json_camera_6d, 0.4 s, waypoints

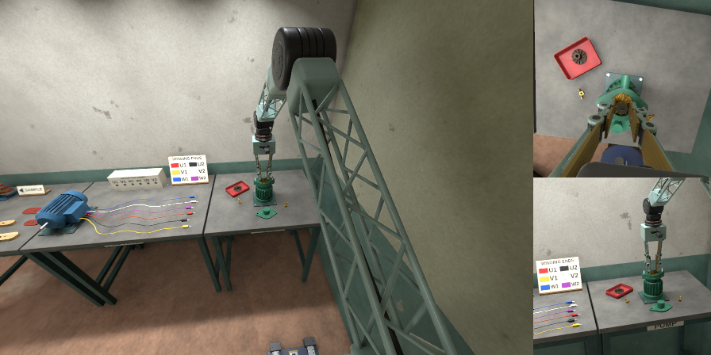R -15 -14 1070, 0 81 59, 99 -7 8, 33. Camera 803, 0 -81 -58
{"arm": {"position": [-0.015, -0.014, 1.070], "rotation": [-0.107, -0.587, 0.802, 0.994, -0.066, 0.085], "gripper": 0.033}}

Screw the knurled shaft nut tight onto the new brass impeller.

{"arm": {"position": [-0.015, -0.014, 1.070], "rotation": [-0.107, -0.578, 0.809, 0.994, -0.064, 0.086], "gripper": 0.000}}
